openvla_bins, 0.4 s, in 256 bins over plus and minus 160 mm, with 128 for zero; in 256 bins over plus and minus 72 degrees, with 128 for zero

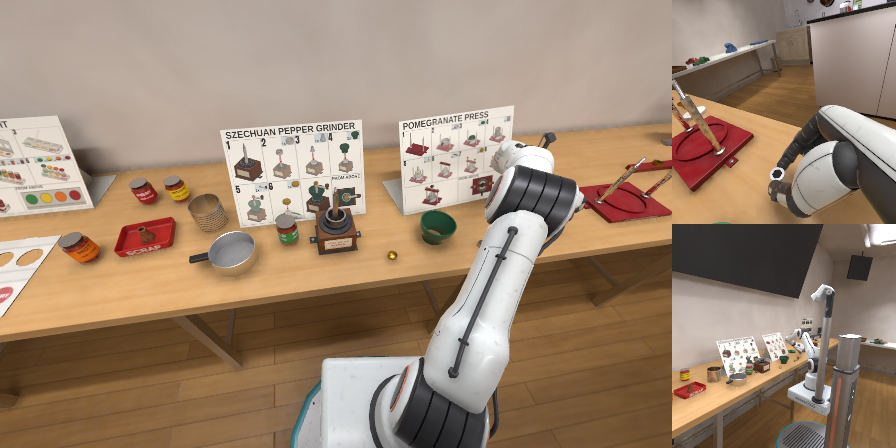R 745 -62 834, 63 22 75, 47 66 -59, 7, tips 22 46 176, 22 85 178, 9 64 89, -15 60 80, -31 60 72. Base. Head -1 48. Camera 1426, 0 -67 -75

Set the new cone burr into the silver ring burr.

104 114 102 128 128 128 0 128 128 128 128 128 128 128 128 128 128 128 128 128 128 128 128 128 128 128 128
